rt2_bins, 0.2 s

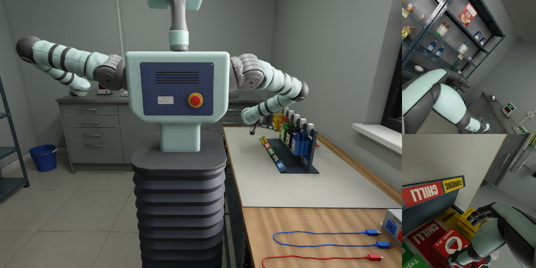R 438 -479 125, -5 -93 -37, 98 2 -18, 67, tips 13 -1 105, 18 79 105, 3 80 105. L 460 597 391, 100 0 -1, 0 -100 -1, 65, tips 13 0 104, 18 -78 105, 3 -78 105. Base. Camera -848 -76 538, 94 0 -33, 0 -100 0

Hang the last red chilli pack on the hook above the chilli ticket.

0 128 142 136 128 128 128 41 128 128 128 128 128 128 128 128 128 128 128 128 128 128 128 48 128 128 128 128 128 128 128 128 128 128 128 128
